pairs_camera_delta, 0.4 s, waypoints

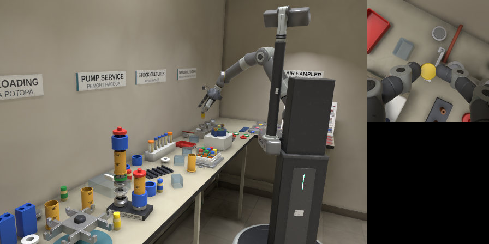R 150 -89 2083, -51 82 25, 5 -26 96, 19, tips 0 -21 175, 30 95 177, 0 21 177, -30 97 176. Base. Camera 595, 3 -98 -22

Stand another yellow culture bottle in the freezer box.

position x=-2 y=+32 z=-143 rotation rx=+0.3 ry=-20.7 rz=-5.3 grip=-15 thumb thumb_x=+0 thumb_y=+9 thumb_z=-3 index index_x=+0 index_y=+0 index_z=+0 middle middle_x=+0 middle_y=-13 middle_z=-5 ring ring_x=+0 ring_y=+0 ring_z=+0 | base forward=+0 left=+0 turn_left=+0.0
